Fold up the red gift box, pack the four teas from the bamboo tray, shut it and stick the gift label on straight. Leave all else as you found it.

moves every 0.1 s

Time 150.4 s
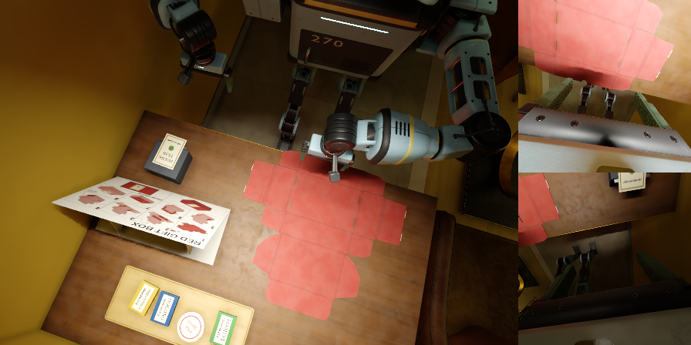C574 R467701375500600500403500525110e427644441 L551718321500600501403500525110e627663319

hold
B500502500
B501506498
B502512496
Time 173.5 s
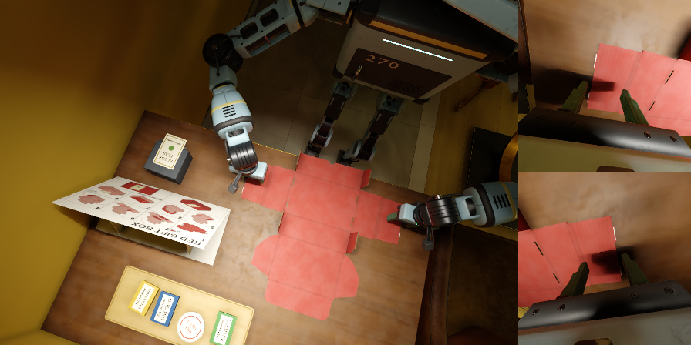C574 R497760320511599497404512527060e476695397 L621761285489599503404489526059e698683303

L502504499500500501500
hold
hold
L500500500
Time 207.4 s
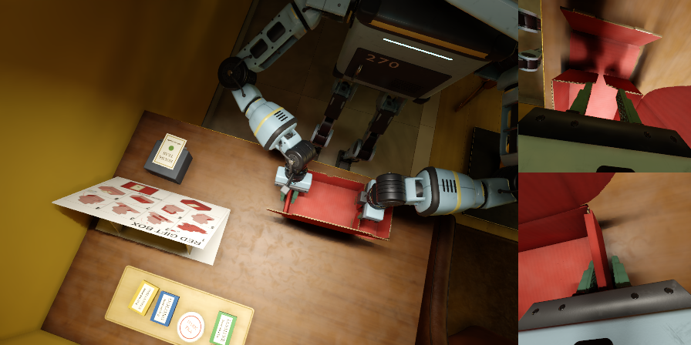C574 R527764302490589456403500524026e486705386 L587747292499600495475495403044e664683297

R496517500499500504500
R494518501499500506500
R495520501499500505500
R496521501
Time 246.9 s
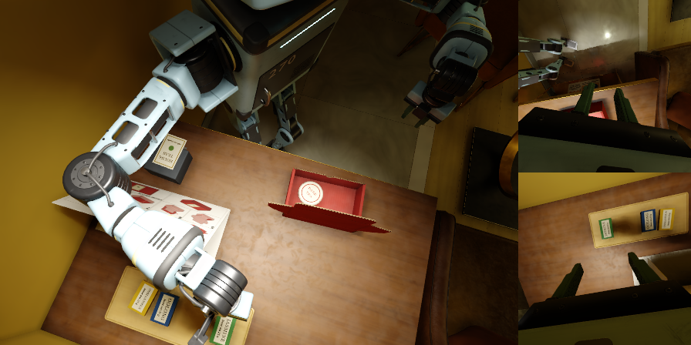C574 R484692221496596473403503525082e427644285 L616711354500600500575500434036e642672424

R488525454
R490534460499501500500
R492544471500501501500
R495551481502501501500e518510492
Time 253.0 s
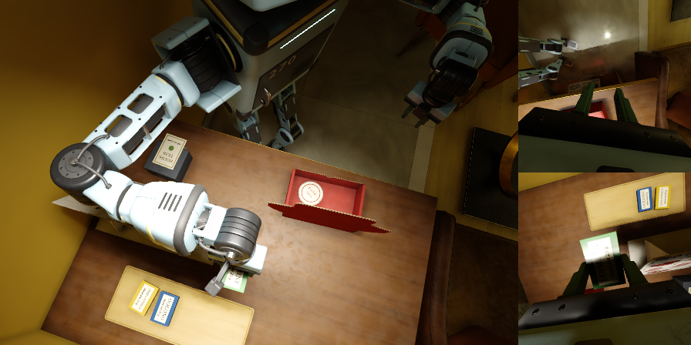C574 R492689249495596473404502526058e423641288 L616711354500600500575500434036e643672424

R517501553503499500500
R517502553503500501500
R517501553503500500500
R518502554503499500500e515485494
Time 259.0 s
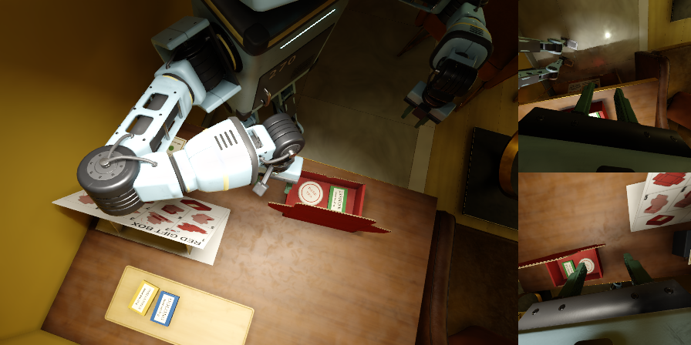C574 R510691294496598480403500523068e440630282 L616711354500600500575500434036e643672424

R472493453499501501500
R477496449498501501500
R480500447498501501500
R482500445497501500500
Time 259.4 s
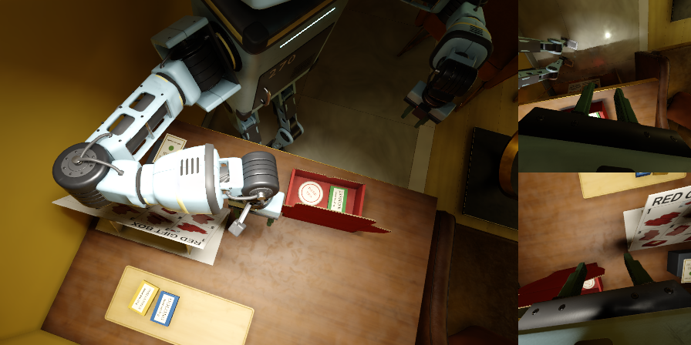C574 R500689272495598479403500524068e426638287 L616711354500600500575500434036e642672424

R483500445
R483501446497500500500
R483501446
R483500446497501500500e502498499
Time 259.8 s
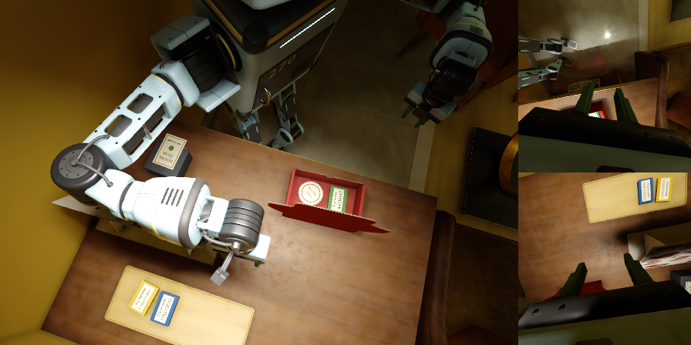C574 R493689249496597476403502524068e423641288 L616711354500600500575500434036e642672424

R483501446497501500500
R482501446497500500500
R476506450498500501500
R469511456498501501500
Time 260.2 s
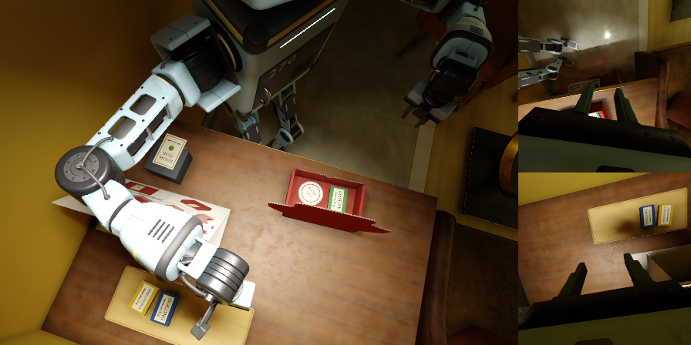C574 R485690226496596473403503525068e425641286 L617711354500600500575500434036e642672424

R461516465
R457521474499501501500
R455528482500501501500
R457533488501501501500
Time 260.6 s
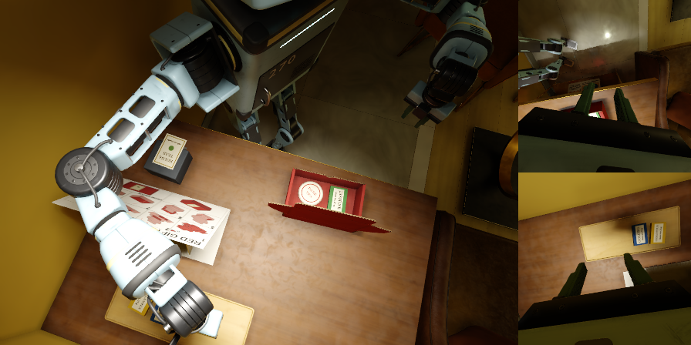C574 R467700214495596473404502526068e421646288 L616711354500600500575500434036e642672424

R460536494502501500500
R462539498502501500500
R464540501502500500500
R465541502502500500500
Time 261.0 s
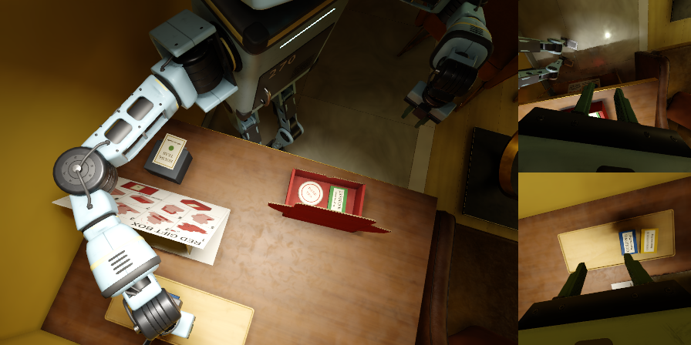C574 R450717212494597476404501527068e416651291 L616711354500600500575500434036e642672424

R464541502502501500500
R465542501502501500500
R469545501502500500500
R476547501501500500500
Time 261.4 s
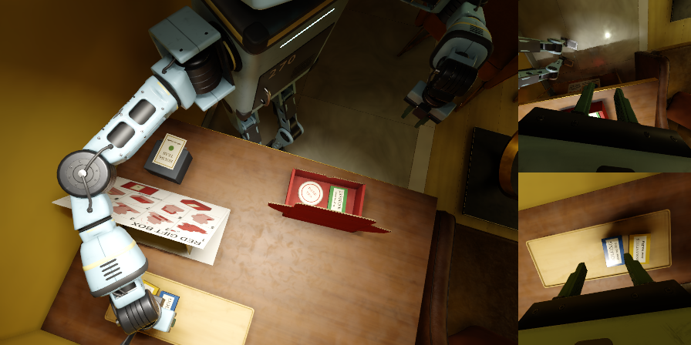C574 R436733212494598479404500528068e416655292 L616711354500600500575500434036e642672424

R485550501501500500500
R494548501
R498531501
hold
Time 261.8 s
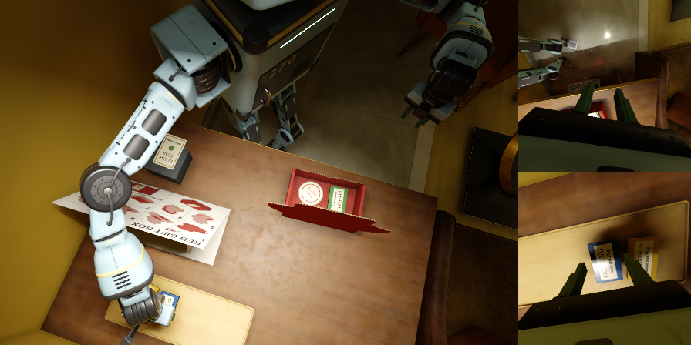C574 R430755212494598481404499528068e422660287 L617711353500600500575500434036e642672424

R501500500
hold
R500502500
R499511498500502500500
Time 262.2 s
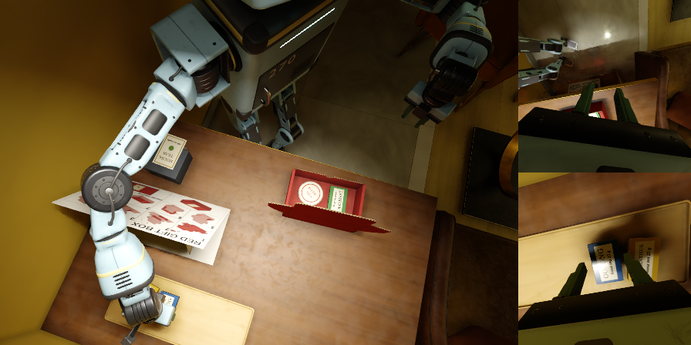C574 R430755212494598480404500528068e423660287 L616711354500600500575500434036e642672424

R499520496500503500500e512514494
R499519497500502500500
R499513499
R500506499
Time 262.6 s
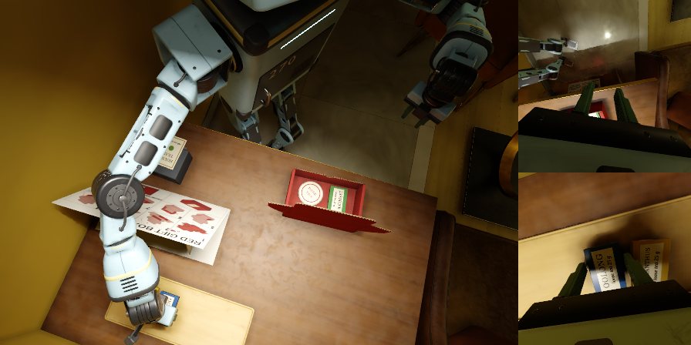C574 R430763211493598481405500531068e427666285 L616711353500600500575500434036e643672424

R500504500
hold
hold
R500500500500500500484
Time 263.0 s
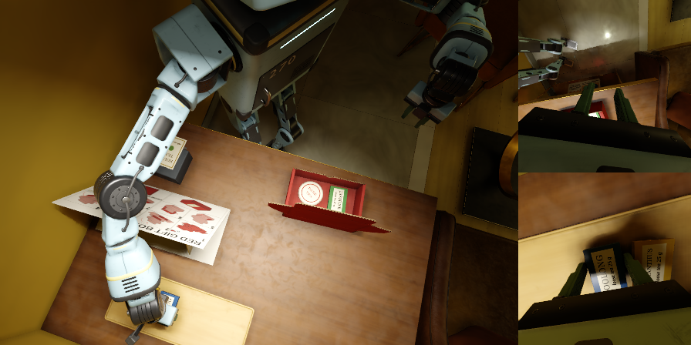C574 R430764211493598480405500531068e428666285 L616711354500600500575500434036e643672424

hold
hold
hold
R500496500
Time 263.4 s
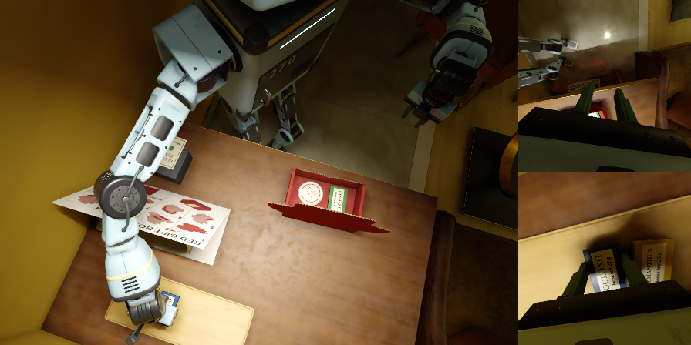C574 R430764211493598480405500531058e428666285 L616711354500600500575500434036e643672424

R500476500
R500454500500500500490
R503445500
R509446500500500500500
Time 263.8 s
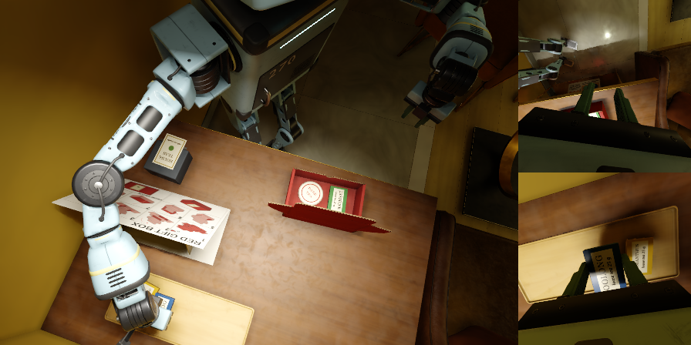C574 R431744211494598480405500531058e420659289 L616711354500600500575500434036e643672424

R519449499499500500500
R527452499498500500500
R533456499498499500500
R536458500498499500500
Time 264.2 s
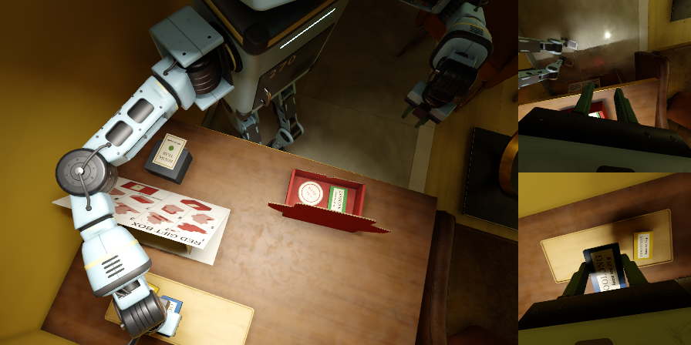C574 R443724211494597477405501530058e415655292 L616711354500600500575500434036e643672424

R537459500498500501500
R537458499498500500500
R537460501498499500500
R539462503497499500500e512488491
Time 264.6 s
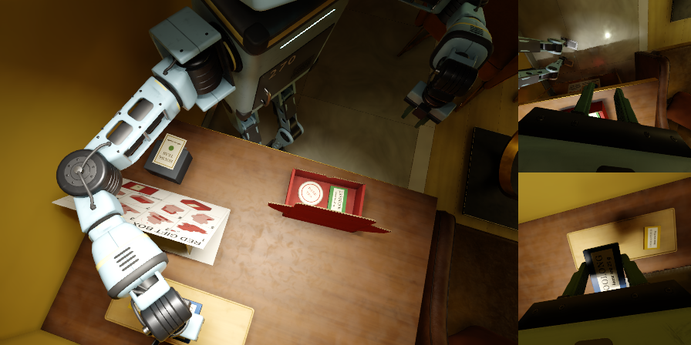C574 R460705212494596474404502529058e419652290 L616711354500600500575500434036e643672424

R541466508498499500500
R543469513
R544475520500499499500
R542480527500498499500
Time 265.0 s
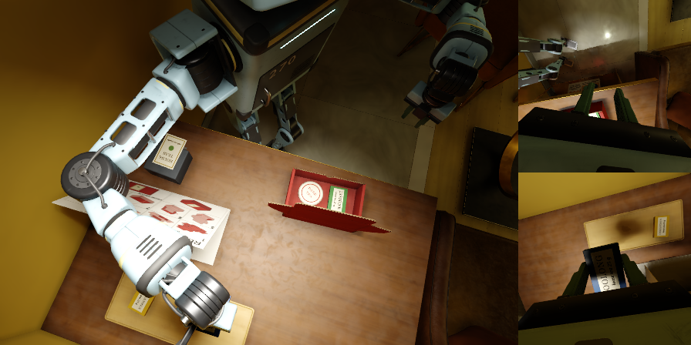C574 R479693220495596472404503528058e424647286 L617711354500600500575500434036e643672424

R535486536
R528492544501499500500e499495501
R522496550502500500500e496496503
R518499552503500500500e496499503
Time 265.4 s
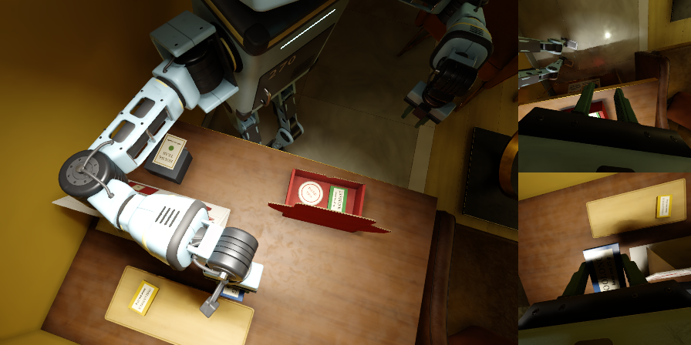C574 R490689237495596472404502527058e424645286 L616711354500600500575500434036e643672424

R516501553503499500500e495499503
R516502553503499500500
R516501554503500500500
R517500553503500500500
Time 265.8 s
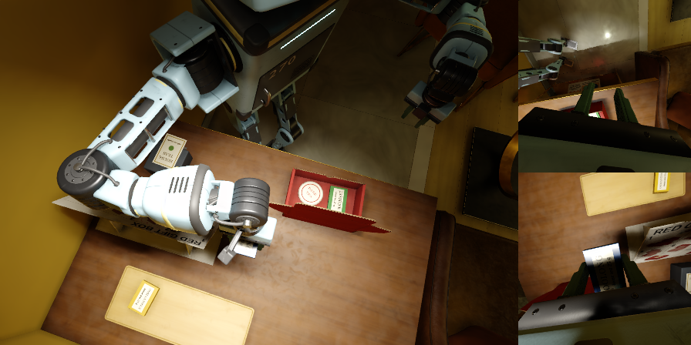C574 R497689264495597476403501526058e424645286 L616711354500600500575500434036e643672424

R517501553503499500500
R517501553503499500500
R521503552503500500500
R525506549503500500500e534484487
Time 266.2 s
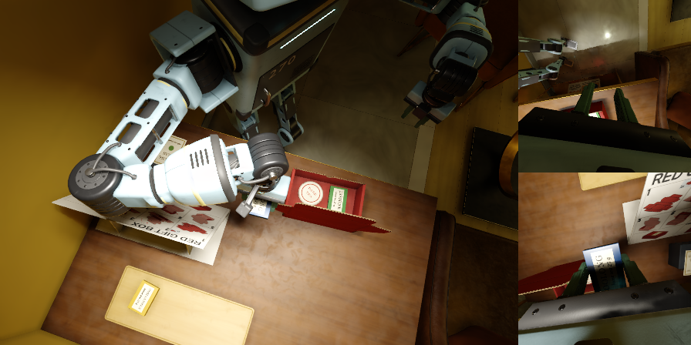C574 R504690284495597478403500525058e432642283 L616711354500600500575500434036e643672424

R531509545502499500500
R535511542
R537514540
R539515537501499499500
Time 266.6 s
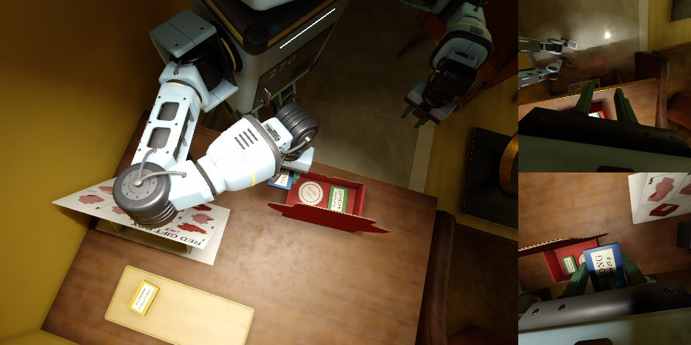C574 R520695305494598479403499524058e455636277 L616711354500600500575500434036e642672424

R539522530501498499500e561499495
R538531521e555507498
R534539507e542518499
R530544495500499499500e530524499
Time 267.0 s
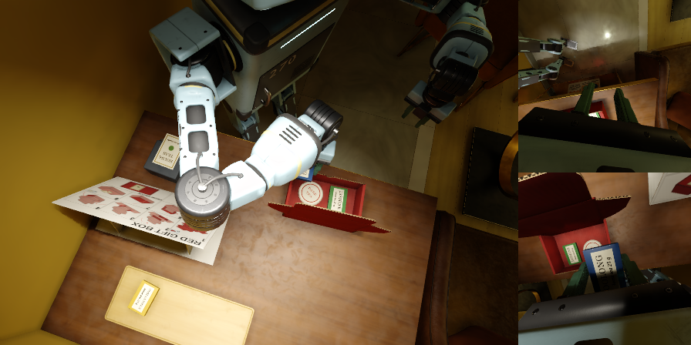C574 R536709312495598479403499523058e479639276 L617711354500600500575500434036e642672424

R527548489e523527499
R527548487e521528501
R530544486500499499500e522525503
R534541485e525524505
